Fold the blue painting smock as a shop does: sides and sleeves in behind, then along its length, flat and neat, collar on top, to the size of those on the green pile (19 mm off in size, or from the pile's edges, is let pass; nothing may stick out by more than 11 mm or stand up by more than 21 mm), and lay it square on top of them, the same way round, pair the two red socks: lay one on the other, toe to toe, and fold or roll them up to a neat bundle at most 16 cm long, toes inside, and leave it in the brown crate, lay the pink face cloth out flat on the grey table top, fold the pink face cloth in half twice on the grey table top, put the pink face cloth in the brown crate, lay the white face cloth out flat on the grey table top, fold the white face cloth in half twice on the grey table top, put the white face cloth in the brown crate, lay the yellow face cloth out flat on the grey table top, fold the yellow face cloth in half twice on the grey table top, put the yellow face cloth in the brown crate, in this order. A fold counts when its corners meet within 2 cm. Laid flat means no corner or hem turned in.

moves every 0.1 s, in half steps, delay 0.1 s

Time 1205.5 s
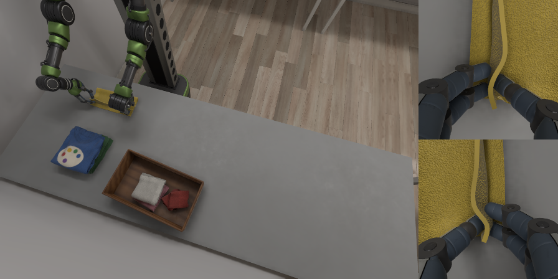C570 R324757403531594485472494404000t500492647i512505647m488504648e319670472 L379757387466594505528506596000t500512647i512494647m488496647e420670442

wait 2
L500498502
hold
R500498502500500498500
Rt500511495i500494497m500493497 Lt500482491i500513493m500513493
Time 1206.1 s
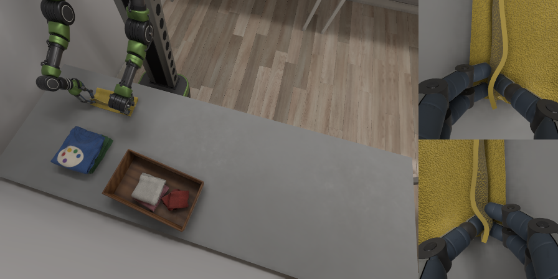C570 R324757403531594485472494404000t500492647i512505647m488504648e319670472 L379757387466594505528506596000t500512647i512494647m488496647e420670442

R500498500t500499497i500505499m500504499 Lt500494495i500500497m500500497
Rt500484499i500519500m500519500 L500498500t500511499i500483500m500482500
Rt500477498i500519499m500521499 Lt500520500i500480500m500475500
Rt500478500i500523500m500521500 Lt500523500i500476500m500476500
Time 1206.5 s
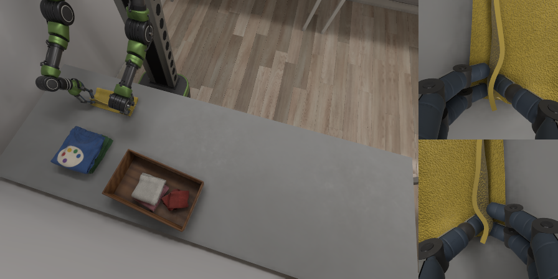C570 R324757403532594486472495404011t500485646i512514647m488512647e319669472 L379757387466594505528506596010t500515645i512488646m488489646e420670442

Rt500487499i500514499m500515499 Lt500514500i500485500m500484500
Rt500495500i500508500 Lt500505500m500493500
Rm500504500
Lt500499500
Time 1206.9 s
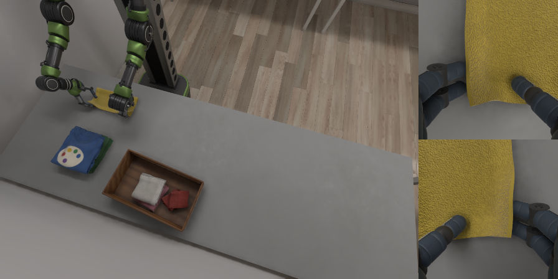C570 R324757403532594486472495404045t500468645i512530646m488530647e319669472 L379757387466594505528506596046t500533645i512470647m488470647e420670442

R500498500 L500498500
R499498496 L499498496
R499498494 L499498494
R499498494 L499498494
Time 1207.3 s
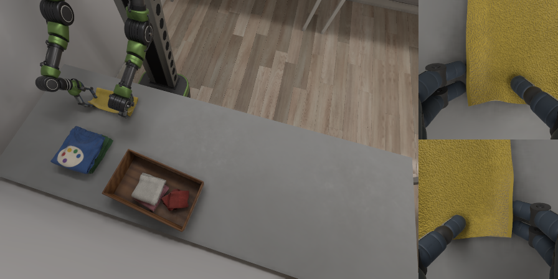C570 R324757402532594486472495404046t500468646i512531646m488531647e319669471 L379757386466594505528506596046t500532645i512469647m488469647e420669442

R499496494 L499498496
R497496493 L497496495
R497496495 L497498495
R499498496 L497498493
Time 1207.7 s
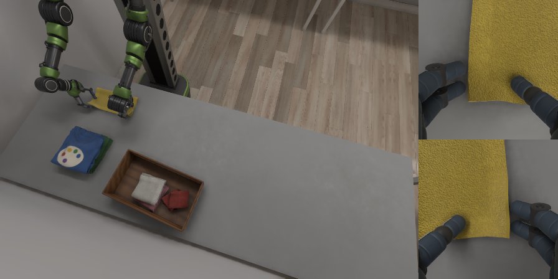C570 R324757401532594486472495404046t500468646i512531646m488531647e318668469 L378757385466594505528506596046t500532645i512469647m488469647e419669440

R499498496 L499498494
R499498494 L499496494
R499498494 L499498496
R499498494 L499498496
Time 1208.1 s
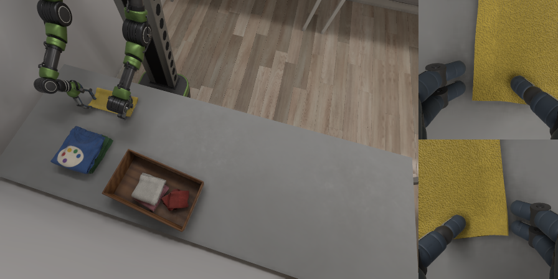C570 R323757399532594486472495404046t500468646i512531646m488531647e318668468 L378757383466594505528506596046t500532645i512469647m488469647e419668438

R499496494 L499498496
R499496494 L499496494
R499498496 L497496493
R499498496 L499498496
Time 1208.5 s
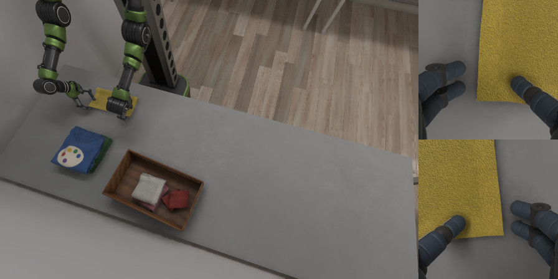C570 R323756398532594486472495404046t500468646i512531646m488531647e317667466 L377756382466594505528506596046t500532645i512469647m488469647e418667437

R498498498 L498498498
L500498500
hold
hold
R500492502495500503500t500494500i500507500m500507500 L502492502496500501500t500507500i500493500m500493500
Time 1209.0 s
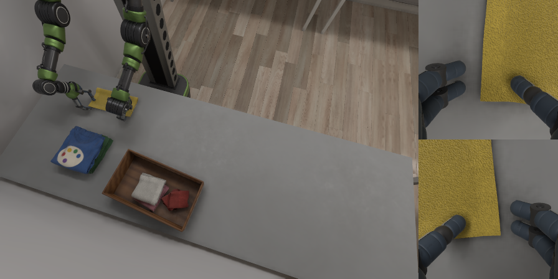C570 R323756397532594486472495404046t500468646i512531646m488531647e317666465 L377756381466594505528506596046t500532645i512469647m488469647e418666436

R501488504489500504500t500485500i500515500m500515500 L502488502489500502500
R501484506487500504500t500478500i500523500m500523500 L501484504487500504500
R503484507487502504500t500474500i500526500m500526500 L503482507487500506500
R507484505493512503500m500519499 L504482515487500506500
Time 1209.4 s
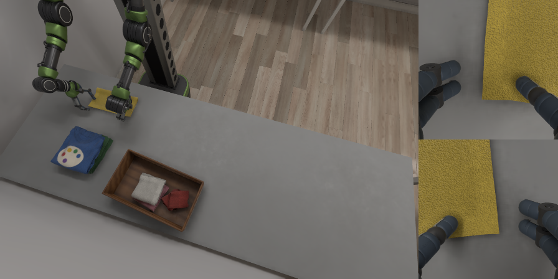C570 R323755397530594481472490404070t500455646i512543647m488543647e318669470 L377755381465594500528510595058t500538645i512463647m488463647e419669440

R515488505500524502500 L506484523486502508500
R517490505504532501500 L507486528486502508500
R519492505506534501500 L509484530486502510500
R519490505506536501500 L509484532486500510500
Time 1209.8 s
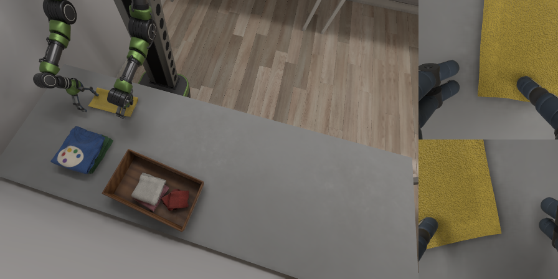C570 R325753398525594476459488410107t500437646i512561647m488562647e320672477 L378752385460591492528520594059t500539645i512462647m488462647e424674453

R521490506506536501500 L509484532486500510500
R521490506506536501500 L507484532486500508500
R520492503506534503500 L507484532486502508500
R519492505506534503500 L507486532486502508500
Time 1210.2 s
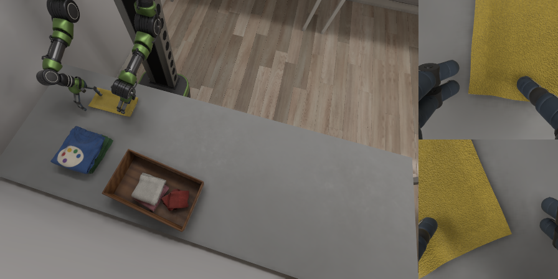C570 R328751399518595475440491421108t500437646i512561647m488562646e322673481 L379749390455588484527530592059t500539645i512462647m488462647e428676464

R520492503506534501500 L509486532486502510500
R523494506506536499500 L508488538486502510500
R525498506508536499500 L506492546488502508500
R527500507508536499500 L505496552489502506500
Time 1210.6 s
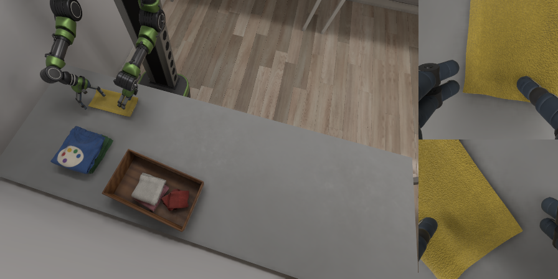C570 R332750399512596476424493435108t500437646i512561647m488562646e324674485 L380747396451584478526539588059t500539645i512462647m488462647e432677475

R529500507510534500500 L505496554491502507500
R530500505510534500500 L505496554490502508500
R530500505510534500500 L505496554490502508500
R528502505508536499500 L505498554490502508500
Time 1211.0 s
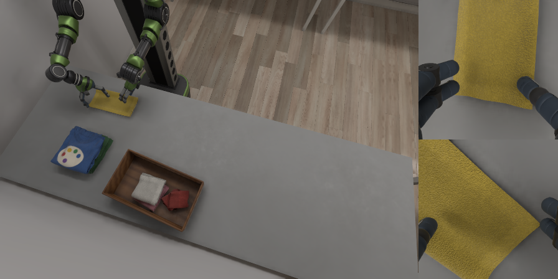C570 R336750400507598480413496451108t500437646i512561647m488562646e325675486 L381746404447581474526544586059t500539645i512462647m488462647e435677483

R527502507509536497500 L505498554491502507500
R529500507509536497500 L505498554491502507500
R527500507508534499500 L505496554491502507500
R528502505508534499500 L503500555491502507500
